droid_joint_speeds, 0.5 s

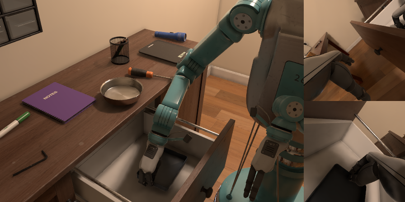R joints -3 38 -7 105 23 -47 19, 436 -355 43, 1 0 -100, 100 1 1, 0, tips 15 40 124, 21 51 125, 5 53 124. L joints 29 -2 -72 113 -18 -108 66, 340 -63 156, -5 0 -100, -100 0 5, 96, tips 15 12 123, 21 -106 124, 4 -106 125. Torso joints 212. Camera 935 -20 787, -68 -46 -57, -56 83 1

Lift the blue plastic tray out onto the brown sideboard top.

[-0.10, 0.33, 0.36, 0.64, 0.32, -0.55, 0.19, 1.00, 0.000, 0.000, 0.000, 0.000, 0.000, 0.000, 0.000, 0.000, 0.000, 0.00, 0.00, 0.00, 0.00, 0.00, 0.00, 0.00, 0.00, 0.000, 0.000, 0.000, 0.000, 0.000, 0.000, 0.000, 0.000, 0.000, 0.000]
